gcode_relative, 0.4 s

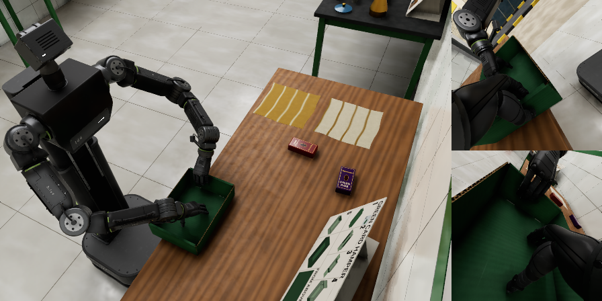R 522 11 814, 1 0 -100, 28 96 0, 81, tips 13 -10 103, 18 90 104, 3 90 105, -10 90 102, -24 88 85. L 461 171 844, 0 5 -100, -13 99 5, 17, tips 12 -26 103, 17 -55 104, 4 -57 105, -10 -57 102, -23 -54 91. Base. Camera 1102 -529 2075, -38 54 -75, 85 52 -7

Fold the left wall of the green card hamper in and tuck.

T2 G91 G1 X-0.7 Y3.1 Z0.9 A-6.2 B-0.7 C0.2 S0.5
T2 M100 (thumb) 1.0 -4.9 -3.7
T2 M100 (index) 0.2 4.6 -2.0
T2 M100 (middle) -0.3 5.0 -3.0
T2 M100 (ring) 0.2 2.0 -1.0
T2 M100 (little) 0.1 3.3 0.2
